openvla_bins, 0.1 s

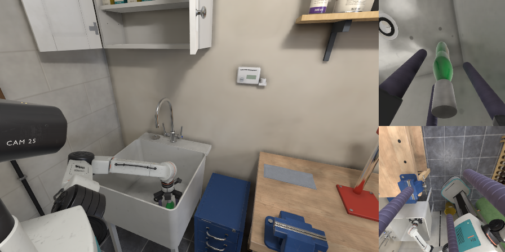R 374 200 236, 2 90 44, 39 40 -83, 116. L -111 442 1011, 1 90 44, 90 18 -41, 87. Camera 1004, -2 -90 -44

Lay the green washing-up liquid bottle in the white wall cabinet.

128 128 128 128 128 128 255 128 131 129 128 128 128 191
